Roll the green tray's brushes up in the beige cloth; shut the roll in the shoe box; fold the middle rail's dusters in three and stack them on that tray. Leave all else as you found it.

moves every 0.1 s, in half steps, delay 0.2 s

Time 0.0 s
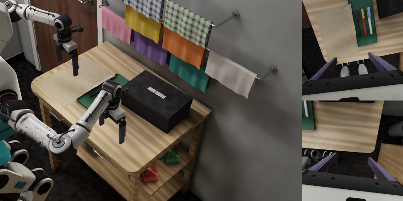C544 R480832538500600500568500427128e441785478 L419819631500600500568500427128e352762664

hold
R504498505506500493500
R511492513515500484500
R515490516519500478500
R515488518521500477500
R515488518521500477500e479544478
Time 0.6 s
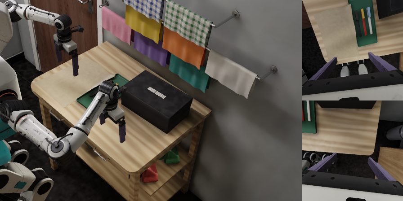C544 R482830540510599509568500427128e438791475 L419819631500600500568500427128e352762664

R517488517521500477500e474540476
R516488515521500477500e473538478
R515488516521500477500
R515486518521500477500
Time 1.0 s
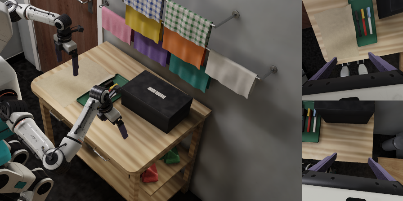C544 R485828544527593525568500427128e433800470 L419819631500600500568500427128e352762665

R515484518523500476500
R515484516523500476500
R515486516521500477500
R515486516521500477500e467550493
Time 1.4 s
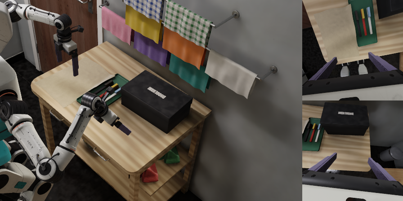C544 R488824548542582539568500427128e427809467 L419819631500600500568500427128e352762664

R515486516521500477500e467554497
R515484516521500477500e468552501
R513484517521500477500
R512482515523500476500
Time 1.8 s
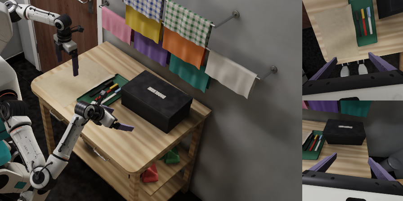C544 R492821551555566551568500427128e420820466 L419819631500600500568500427128e352762664

R512482515523500476500
R510488509515500484500
R504494505506498493500
R501498502501500497500
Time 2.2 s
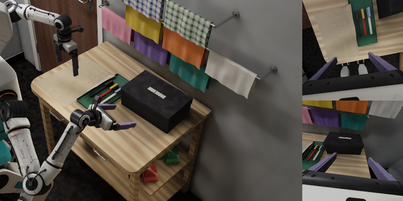C544 R494818554564548560568500427128e412828466 L419819631500600500568500427128e352762664

R500500500
hold
hold
R503488501506500493500
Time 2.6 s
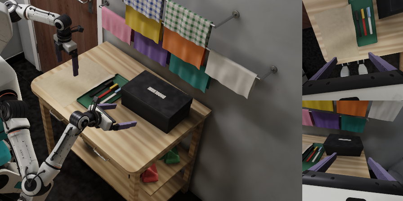C544 R494817554565547560568500427128e412829466 L419819631500600500568500427128e352762664

R505466502516500485500
R506452504520500480500e475520501
R504450505521500477500e472518500
R504452505521500477500e472518500
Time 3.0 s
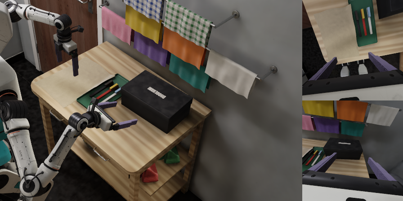C544 R495811555569535564568500427128e409832466 L419819631500600500568500427128e352762664

R506450504521500477500e476512498
R506450504521500477500e477504496
R503450503521500477500e478502493
R503450503521500477500e485508499
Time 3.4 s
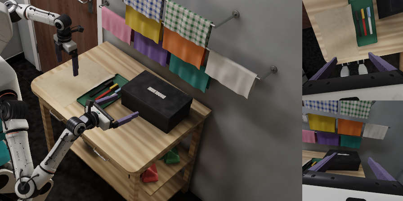C544 R496800556573512568568500427128e404834466 L419819631500600500568500427128e352762664

R503450503521500475500e489512504
R503462501516500481500e493508503
R500484500e496504501
Re498502501
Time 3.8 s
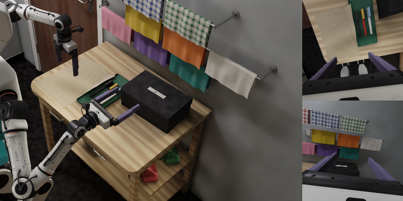C544 R497790556573491568568500427128e401835466 L419819631500600500568500427128e352762664

hold
hold
B505500502
B518500506
B534500511
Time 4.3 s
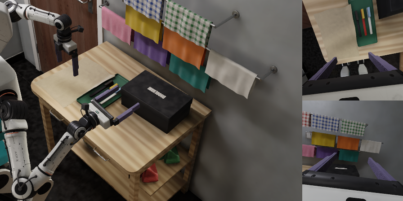C544 R497790557573490568568500427128e402836467 L419819631500600500568500427128e353762665

B546501514
B549501515
B544501514
B531500510
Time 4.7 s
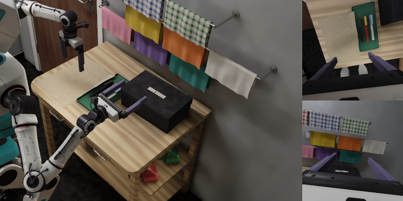C544 R508790573571490570571500429128e418836482 L428819645500600500571500429128e361762678

B514500505
hold
hold
hold
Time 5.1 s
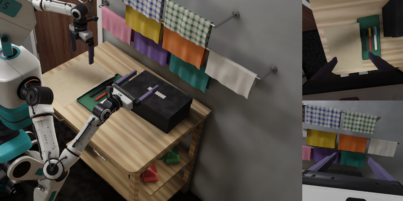C544 R516790586569490572572500431128e426836489 L434819655500600500573500431128e365762684

hold
hold
hold
R488516519491500510500 L490506519500512500494
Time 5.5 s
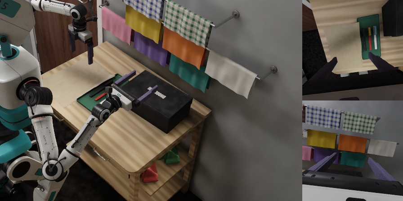C544 R515790585569490572572500431128e425836489 L433819654500600500572500431128e365762684

R477530536481500518497 L480510537500526500487
R471534543476500522500 L475512546500530500500
R472534540476498522495 L474512544500530500481
R472534538476498522500 L476512543500530500500
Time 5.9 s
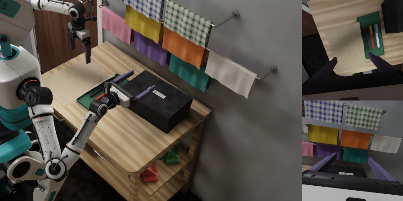C544 R511795591569505572572500431128e431833489 L430820661500600500561500421115e361764689

R470536539476500522500e558432495 L476512545500530500493
R471536541476500522500 L476512545500528500500
R470534539478498521497 L476512543501528502494
R470534539478498521500 L476512543501530502500
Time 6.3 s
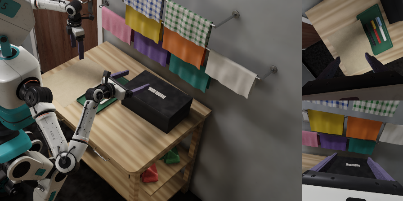C544 R505803599566529569572499431123e443819489 L424823671501600500542499409102e354768695

R470536539476500522500 L476512543500530500494e469508520
R470536539477500524500 L475512546500528500500
R469534537477498524496 L475510546500528500493
R468534535476498522500 L476512543500530500500
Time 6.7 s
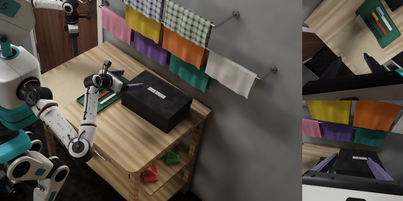C544 R499811608559550563573500431120e457801494 L419826680500600500521500402090e347770700

R467532536476500522500 L476512543502530499494
R467532536476500522500 L476512543501528502500
R467532538478498521497 L476512545501528502493
R469532537478498521500 L476512545500530500500
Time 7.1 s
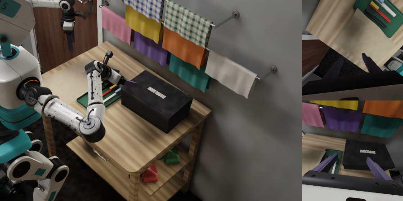C544 R491818616549570552573499432116e466781507 L414828690500600500499500400077e341773704

R468530535478498521500 L476512543500530500494
R466530534476498522500 L476512545502530499500e469504509
R466532534476500522497 L476512545502530499494
R467530536478500521500 L476510543500528500500
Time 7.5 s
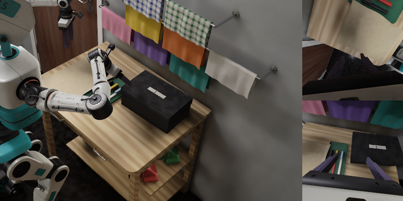C544 R484825623536585539574499432113e471767523 L408831700500600500476500403064e334776706

R468528535478500521500 L474512544500528500493
R468528534478498521500 L476512545500530500500
R466528534479498523497 L476512545500530500494
R466528534479500523500 L476512543501530502500
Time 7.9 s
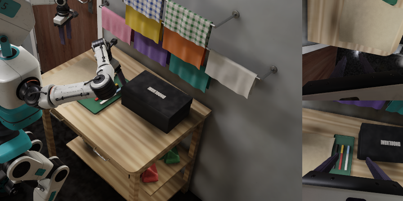C544 R477831631522595523574499433110e473760542 L403834709500600500455500411051e328778708

R466528534478500521500 L476512543502528499493
R466528534478498521500 L476512545502528499500
R469526531480500520500 L478510543500528500500
R482516520487500511500 L486506525500518500500
